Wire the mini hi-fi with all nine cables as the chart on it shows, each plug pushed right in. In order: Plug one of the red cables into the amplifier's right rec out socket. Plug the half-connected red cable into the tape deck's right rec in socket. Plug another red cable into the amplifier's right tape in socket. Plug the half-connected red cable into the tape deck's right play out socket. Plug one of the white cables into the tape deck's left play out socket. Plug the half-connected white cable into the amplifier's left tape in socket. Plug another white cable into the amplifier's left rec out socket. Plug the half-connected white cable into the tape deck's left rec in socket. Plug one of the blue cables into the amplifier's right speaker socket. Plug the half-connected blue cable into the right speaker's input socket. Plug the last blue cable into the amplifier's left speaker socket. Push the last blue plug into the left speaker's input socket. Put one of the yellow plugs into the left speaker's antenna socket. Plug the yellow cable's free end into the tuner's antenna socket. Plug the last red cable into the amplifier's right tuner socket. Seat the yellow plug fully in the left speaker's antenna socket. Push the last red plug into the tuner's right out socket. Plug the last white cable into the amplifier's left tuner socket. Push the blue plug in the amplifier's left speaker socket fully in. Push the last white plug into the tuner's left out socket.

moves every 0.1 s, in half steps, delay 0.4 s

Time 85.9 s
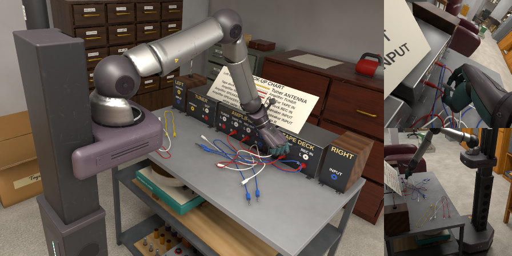C528 R599656513518597518569500428001t519535606i519555609m506546562r490543556l478542551e531535486

R517498514
R515498514
R510498510
hold
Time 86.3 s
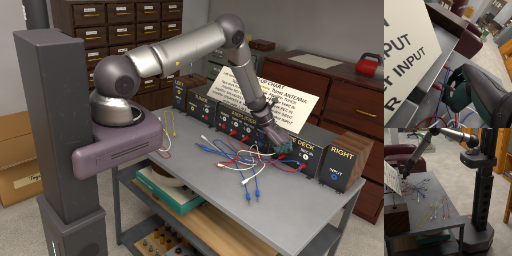C528 R603656517513598515573500432001t519535606i519555609m506546562r490543556l478542551e533539485

Rt501510495i502491495m500499501
Rt501512494i502489494
Rt501514492i502488492
Rt501515491i502486491
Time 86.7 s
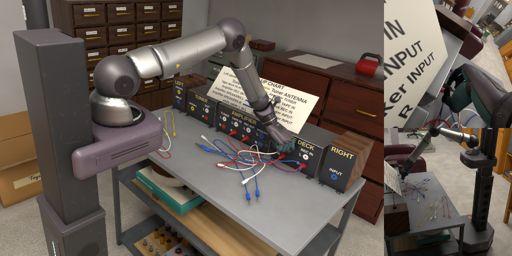C528 R605656519513598514574500432001t519535606i519555609m506546562r490543556l478542551e534541485

Rt502516490i502484489
Rt502517490
Rt502516491i502485490
Rt501512493i502489493m500501499
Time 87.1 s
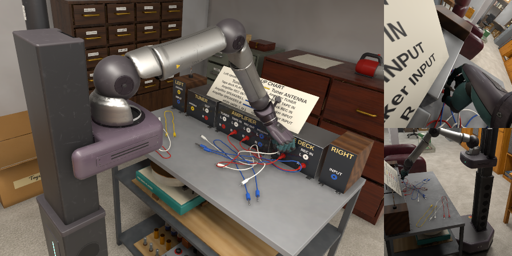C528 R606656519513598514574500432000t519535606i520556609m506545563r490543556l478542551e534542485

R501498501t501510494i502490494
R504496507t501511494
R507496513t501512493i502489493
R509496517t502514491i502486491
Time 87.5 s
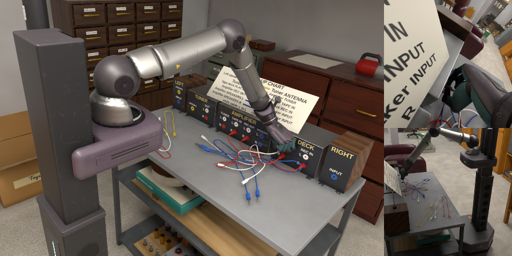C528 R606656519513598514574500432000t518535606i519555609m506545563r490543556l478542551e534542485

R511496521t503516490i502484489
R511494521t503518489i501482487m500499501
R510496515t504520487i504480486
Rt504522485i505479484
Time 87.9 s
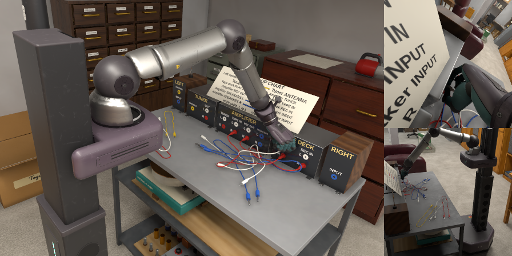C528 R606656519513598514573500432000t518535606i521556609m506546562r490543556l478542551e534542485

hold
Rt505522485
Ri505479485
hold
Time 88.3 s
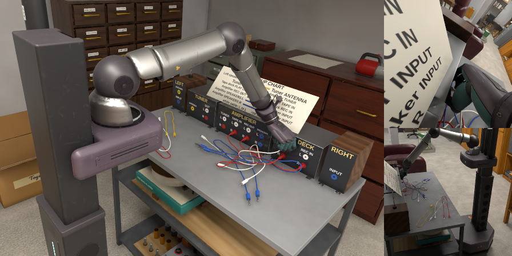C528 R607656521513598514573500432000t517536606i518556609m506545563r490543556l478542551e535544485

hold
R502496504t503513493i503487493
R499498499t500501499i500498499
Rt500498500i500502500
Rt500496501i499504500
R497500497t500494501i499507499m500499502r500499502l500499501
R491500492501500499500t501495500i499506499m500499506r500498504l500498504
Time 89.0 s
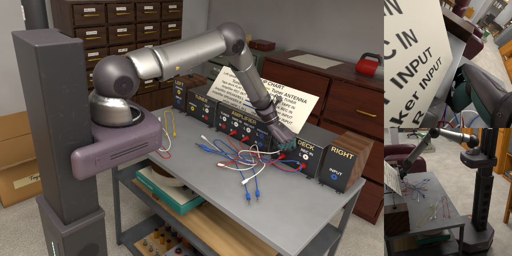C528 R607656521513598514573500432000t517536606i518556609m506545563r490543556l478542551e535544485

R477498478507508493500t501499499i500503499m500498507r500497505l501497504
R464496466512514487500t501501500m500500506r500499506l501499505
R466496468512514487500i500499500m500500505
R478498477r500500504l500500503
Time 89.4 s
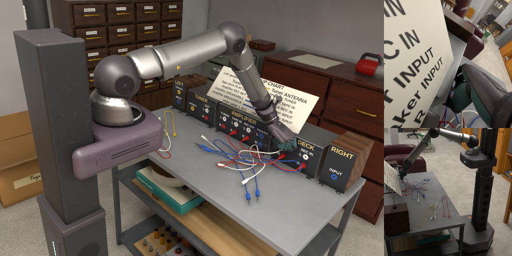C528 R607656521513598515574500433008t516530607i518562608m506544564r490542557l478541552e535543485

Rm500500502
Rl500500502
Rr500500501
R499498499l501500501
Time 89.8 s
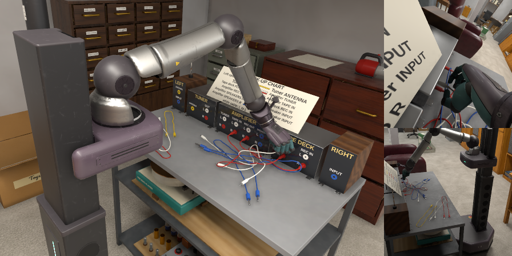C528 R604656518519597518570500429008t517530606i518564608m507543572r490541563l478539557e533539486

R499496499t500498500i500502500m500501501
R494488497e493490504
R487478493t500498500
R469464495501494496500
R445454503503490491500
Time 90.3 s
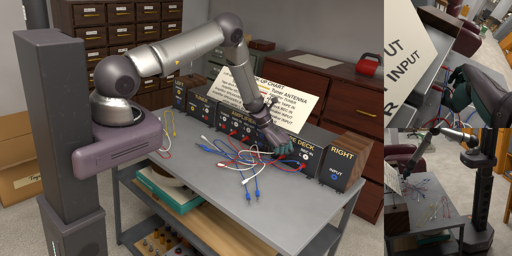C528 R603656516520596519569500428008t517531607i518563608m507543573r490540566l479539560e532538486

R414458524504480484500
R388472546506470479500
R373492565509460476500
R371508576511454477500
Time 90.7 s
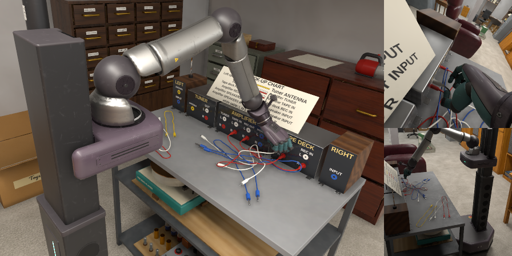C528 R600653516521596520570499428011t517529606i518565608m507544574r490540566l479539560e530534487

R374516579509446484500
R381520580507440490500
R388520576503434497500
R395518571497430503500
